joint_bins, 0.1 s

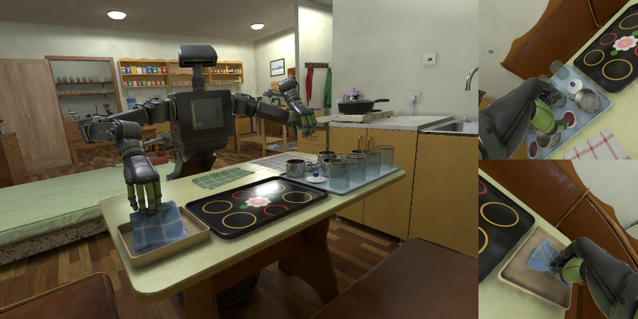R joints 74 61 -74 82 68 -51 20, 609 -385 73, 8 -1 -100, 99 8 8, 0, tips 15 40 125, 23 52 126, 5 52 126, -12 47 122, -28 48 109. L joints 54 51 -31 120 56 -100 40, 471 247 170, -1 0 -100, -100 8 1, 43, tips 14 -18 124, 21 -76 125, 4 -76 125, -12 -77 121, -28 -79 109. Torso joints 290. Base. Camera 1250 -476 328, -85 47 -23, 50 87 -7

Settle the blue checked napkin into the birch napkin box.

130 126 130 126 128 128 127 0 128 128 128 128 128 128 128 128 128 128 128 128 128 128 128 128 128 128 128 128 128 128 115 128 128 128 128 128 128 128 128 128 128 128 128 128 128 128 128 128 128 128
